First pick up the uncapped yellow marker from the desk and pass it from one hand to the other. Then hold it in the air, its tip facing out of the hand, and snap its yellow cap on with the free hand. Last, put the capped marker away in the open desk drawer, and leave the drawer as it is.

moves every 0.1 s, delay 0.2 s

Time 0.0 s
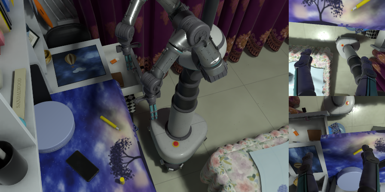C554 R482725459500600500532500405083t500450596i508549597m492549597e507655502 L509728397500600500468500595083t500550596i508451597m492451597e543649423

hold
R500503500 L500503500
R500510500e500509500 L500510500e499509500
R500517500e500517500 L500517500e500517500
R500520500e500520500 L501520500e501520500
R500518500e501519501 L501518500e501519500
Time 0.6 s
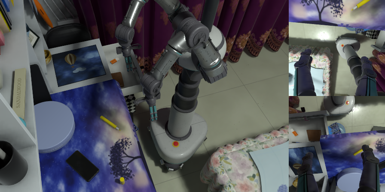C554 R482729459500600500532500405083t500450596i508549597m492549597e507659501 L509732397500600500468500595083t500550596i508451597m492451597e543653423

R501512500e501515502 L500512500e502515501
Re501507501
hold
hold
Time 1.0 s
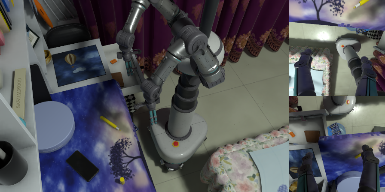C554 R482735459500600500532500405083t500450596i508549597m492549597e507666502 L509738397500600500468500595083t500550596i508451597m492451597e544660423

hold
hold
R498500499500494502500t500503500i500497500m500497500 L496503502500503500500t500497500i500503500m500503500
R497501497501488505500t500506500i500494500m500494500 L491506503500506501500t500494500i500506500m500506500
R496501495501485507500t500509500i500491500m500491500 L487508503500508502500t500491500i500509500m500509500
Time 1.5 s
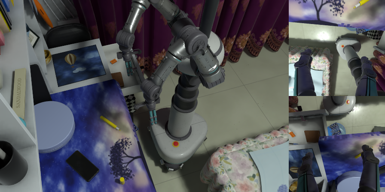C554 R482735459500600500533500406083t500450596i508549597m492549597e507666502 L509738397500600500469500595083t500550596i508451597m492451597e543660423

R496501495501484507500t500510500i500490500m500490500 L485509504500509502500t500490500i500510500m500510500
R495501495501483507500t500510500i500490500m500490500 L485510505500509501500t500490500i500511500m500511500
R495501495501482508500t500508500i500489500m500489500 L484511505500510501500t500492500i500511500m500511500
R495501494501483508500t500506500i500489500m500489500 L484510504500510502500t500494500i500511500m500511500
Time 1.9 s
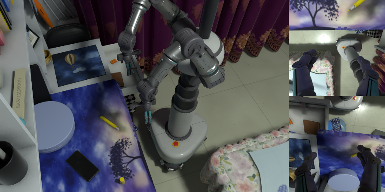C554 R480735457490599500554506416066t500461596i508538597m492538597e508666500 L503741399498600500481499598066t500539596i508462597m492462597e539663421

R496501494501483507500t500505500i500489500m500489500 L484510504500510502500t500495500i500511500m500511500
R496501495501483507500t500506500i500490500m500490500 L484510505499510502500t500494500i500511500m500511500
R495501495501483507500t500507500i500495500m500495500 L484510505499510502500t500493500i500505500m500505500
R495501495501483507500t500508500i500496500m500496500 L484510505500510502500t500492500i500505500m500505500
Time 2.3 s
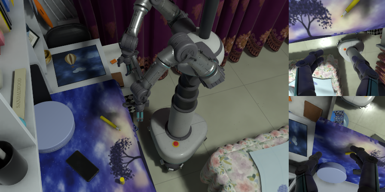C554 R478736455479598497573514433046t500468597i508526597m492526597e508666499 L496746401496600501496499600046t500532596i508475597m492475597e534667419

R495501495501483508500t500508500 L484511505500510502500t500492500
R495501495500483508500t500508498i500490498m500490498 L484511504500510502500t500497499i500506499m500506499
R496501496501483507500t500502499i500499499m500499499 L484510504500511501500t500485495i500514496m500514496
R495501496501483507500t500501500i500501500m500501500 L484510505500510501500t500498500i500499500m500499500
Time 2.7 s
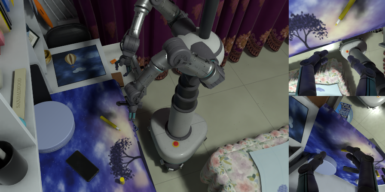C554 R475736452469595491586524455032t500477597i508521597m492521597e509665498 L488751403493600501512500599031t500523596i508480597m492480597e529671418

R495501495501482507500 L484510505500510502500i500496501m500496501
R496501495501483507500 L484510505500510502500
R495501495501483508500 L484510504500510502500
R495501495501483508500 L485511504500510502500
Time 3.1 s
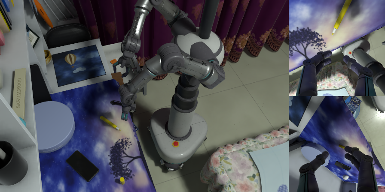C554 R473737450462591483592534479029t500480596i508519597m492519597e508666498 L481756405491600502528500596025t500519596i508483597m492483597e525677417

R495501495501483507500 L485511505500510502500
R495501495501483507500 L484510505500510502500
R495501496500483507500 L484510504500510501500
R495501495500483507500 L484510504500510501500
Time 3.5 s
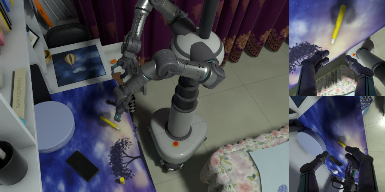C554 R471737448458587474589545504029t500480596i508520597m492520597e508666498 L474761407489599504542501591028t500520596i508481597m492481597e521684415

R495501495501483508500 L485510505499510502500
R495501495501483508500 L487508504499508502500
R495500496501483507500 L490506503500506501500
R495500495501483507500e494503502 L495503502
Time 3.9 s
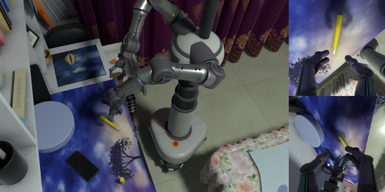C554 R468738445456582463579555527029t500480596i508520597m492520597e508666498 L467765408487599505555503583028t500520596i508481597m492481597e517692415

R495501495501483507500e494504502 L498501501500501500500
R495501496501484507500e492505505 L500500500
R496501497500487506500e490507508
R498500498500493503500e493505506
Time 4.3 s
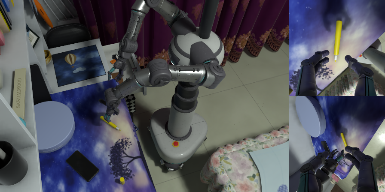C554 R466738443459578453563562547029t500480596i508520597m492520597e505668499 L465766409487599505559503581028t500520596i508481597m492481597e516694415

hold
hold
R500500500
L500502500
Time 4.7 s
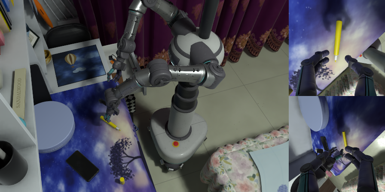C554 R465738442460576449556564552029t500480596i508520597m492520597e503669501 L465766409487599505559503581028t500520596i508481597m492481597e517694415

L501514499501501500500
L502526497502501499500
L501531498502500499500
L500531499501500499500
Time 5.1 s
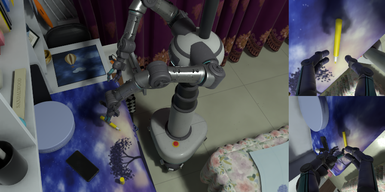C554 R465738442460576449556564552029t500480596i508520597m492520597e503669501 L465772408488599507559502580028t500520596i508481597m492481597e516698414

L499525500
L499518501
L499509501
L500502501
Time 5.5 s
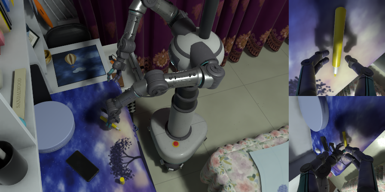C554 R465738442460576449556564552029t500480596i508520597m492520597e503669501 L465784408489599508559500580028t500520596i508481597m492481597e514709413

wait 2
L500500500t500498500i500502500m500502500
L500501500t500494500i500505500m500505500
Li500505500m500505500
Lt500494500i500506500m500505500
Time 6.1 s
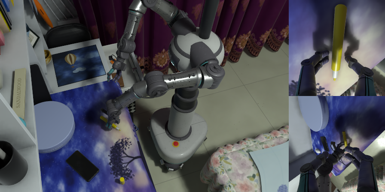C554 R465738442460576449556564552029t500480596i508520597m492520597e503669501 L465784408489599508559501581026t500519596i508482597m492481597e514709413

L500501501t500494500i500506500m500506500
Lt500494500i500506500
Lt500499500i500501500m500506500
L501500501m500507499
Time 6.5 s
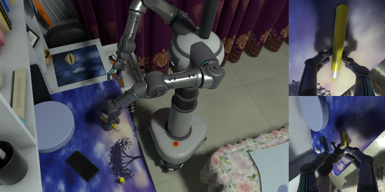C554 R465738442460576449556564552029t500480596i508520597m492520597e503669501 L465784408488599507559501581016t500513597i508487597m492483597e514709414

L501495501i500501499
L501488501501500500500m500507499
L501479500t500498499i500502499m500502500
R500500500500499501500 L501472501501500500500t500491497i500507498m500505498
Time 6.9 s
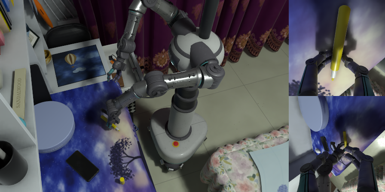C554 R465739442460576450556564552029t500480596i508520597m492520597e503669501 L465783408489599508559500580015t500513597i508487597m492487597e514707413

R498502499499495502500 L502466508503499499500t500485493i500512496m500510496
R495505497499490503500 L502461515506498499500t500482491i500515494m500513494
R493507497499487504500 L501461524509497499500
R493508496499486505500 L501464531511495499500
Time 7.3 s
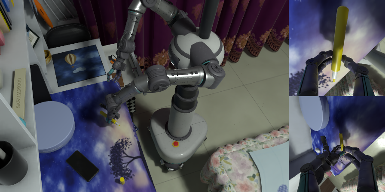C554 R464739442461575447552566555029t500480596i508520597m492520597e501671502 L465770411489599511559497581012t500511596i508489597m492489597e516695414

R494508496498487505500 L502468532511495499500
R495506497498489504500 L502473527510496499500
R496503499499493502500 L501484516
R499501499 L500495505
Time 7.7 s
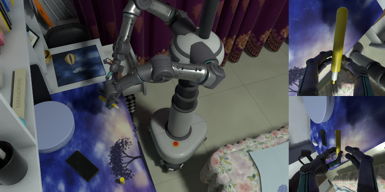C554 R462743440468571438536570562029t500480596i508520597m492520597e495677505 L466754424489596526553484583011t500511596i508489597m492489596e520686416

hold
L500500500
R500501499
R498508494499503497500
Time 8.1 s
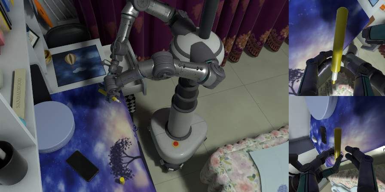C554 R461743439470571436532571563029t500480596i508520597m492520597e495678504 L466752427489595529552481583011t500511596i508489597m492489596e520685417

R495515488497505494500
R493517486497504495500
R494515487
R497509492
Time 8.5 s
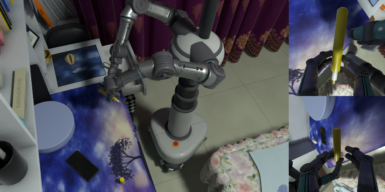C554 R460748436471571436539570560029t500480596i508520597m492520597e492683500 L466752427489595529552481583011t500511596i508489597m492489596e520685417

hold
hold
hold
hold
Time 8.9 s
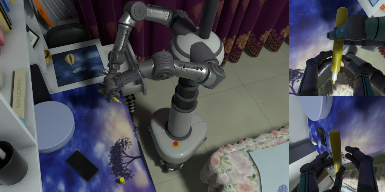C554 R458751433471571436540570559029t500480596i508520597m492520597e492685498 L466752427489595529552481583011t500511596i508489597m492489596e520685417

R500500500t500502500i500498500m500498500
Rt500505500i500495500m500495500
R500500500t500505500i500495500m500495500
Rt500505500i500495500m500495500
R500500500t500505500i500495500m500495500
Rt500505500i500495500m500495500
Rt500505500i500495500m500495500 Lt500484492i500515493m500511496
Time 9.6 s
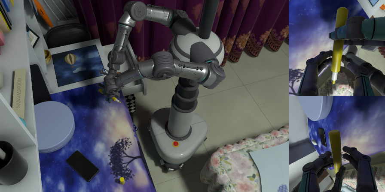C554 R458751433471571436540570559018t500485596i508514597m492514597e492685498 L466752427489595529552481583011t500511596i508489597m492489596e520685417

Rt500504499i500497499m500497499
Rt500512494i500491496m500491496
Rt500519489i500486493m500486493
Rt500520488i500484492m500484492 Lt500487494i500511495m500508497
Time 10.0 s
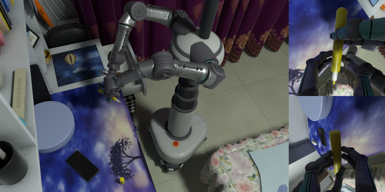C554 R458751433471571436540570559014t500487597i508512597m492512597e492685498 L466752427489595529552481583011t500511596i508489597m492489596e520685417

Rt500520489i500484493m500484493 Lt500496499i500504499m500503499
L501500500t500501500i500499500m500499500
hold
L501499499i500499500
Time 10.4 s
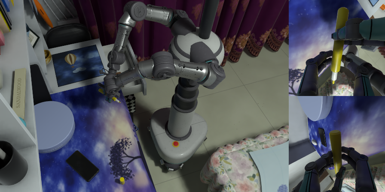C554 R458751433471571436540570559011t500489596i508512596m492511596e492686498 L466752427489595529552481583013t500512596i508488597m492488596e520685417

Lt500501500i500499500m500499500
Lt500503500i500497500m500497500
L501493498t500507500i500494500m500493500
R500500500500500499500 L502485496t500507500i500493500m500493500
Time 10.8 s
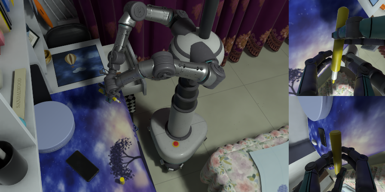C554 R458752433471571436540570559011t500489596i508512597m492512596e492686498 L466752426489595529552481583016t500514596i508487597m492487597e520685417

R500500500499501498500 L503479490500498501500i500495500m500496500
R500501500498502496500 L505479483500496501500m500498500
R499502501497503494500 L508489472499492501500
R499502502496504493500 L510501461497487502500
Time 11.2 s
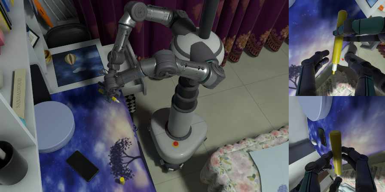C554 R458752433472571435542570558011t500489596i508512597m492512596e492685497 L467745423488595528551481584029t500521596i508480597m492480597e523680415

R499504502495505490500 L511507455497484503500
R498504503495506489500 L511510454497484503500
R499504502495507489500 L511512454497484503500
R499505502494507488500 L512512454497483503500
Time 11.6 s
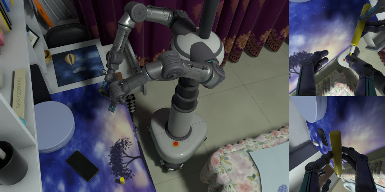C554 R457753434477570433555567550011t500489596i508512597m492512596e492686495 L471746406479595522533486593030t500521596i508480597m492480597e528677407

R498505503494506488500 L512512454496483503500
R498504503494506488500 L511512455496483503500
R498505503494507488500 L511512455497484503500
R498505503494507488500 L511511454497484503500
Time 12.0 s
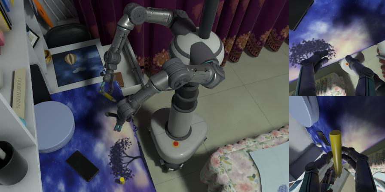C554 R457755435482568429571559539011t500489596i508512597m492512596e491688495 L477751385471595510509492599030t500521596i508480597m492480597e531679399

R498504502494506488500 L511511454497483503500
R498505502494506488500 L511512455497483503500
R498505503494506488500 L511512455496484503500
R499504503494506488500 L511511456496484503500
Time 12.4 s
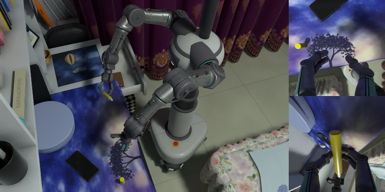C554 R456758435487564424584547526011t500489596i508512597m492512596e490692496 L482756364465594498483496598030t500521596i508480597m492480597e533685391

R499504502495506489500 L510510460497485503500
R499503502496505492500 L508509466498488502500
R499502501497503495500 L504505480499493501500
R500500500499501498500 L502501494
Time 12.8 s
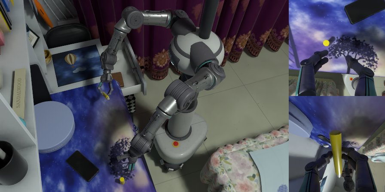C554 R455760437491560420593533514011t500489596i508512597m492512596e488695497 L486761346464592485461499592030t500521596i508480597m492480597e534693385

hold
hold
L496513499
L492527497
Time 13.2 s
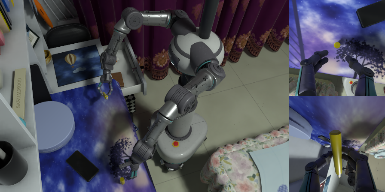C554 R455760437491559420594531512011t500489596i508512597m492512596e488695497 L487762342464592483457500590030t500521596i508480597m492480597e534694385

R500500500 L490531496
L490528497
L492523497
L493517497
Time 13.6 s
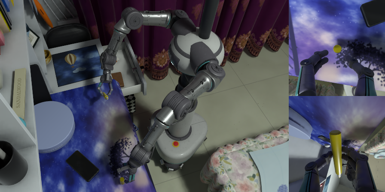C554 R455760437491559420594531512011t500489596i508512597m492512596e488695497 L484773341464592483457500590030t500521596i508480597m492480597e531708384

L496509499
hold
hold
hold
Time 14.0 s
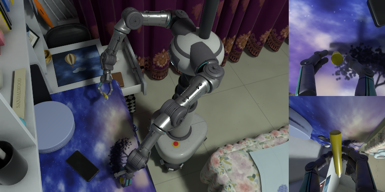C554 R455760437491559420594531512011t500489596i508512597m492512596e488695497 L481779340464592483457500590030t500521596i508480597m492480597e531716384

L500499499t500496500i500504500m500503500
Lt500494500i500506500m500505500
hold
Lt500494500i500506500m500505500
Lt500494500i500506500m500505500
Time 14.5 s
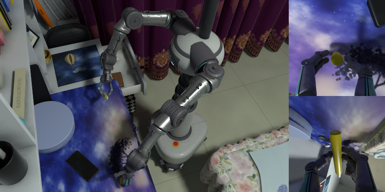C554 R455760437491559420594531512011t500489596i508512597m492512596e488695497 L481779340464592483457500590023t500517596i508483597m492483597e531716384

Lt500494500i500506500m500505500
Li500506500m500505500
Lt500496498i500503498m500502499
Lt500492496i500506497m500505498
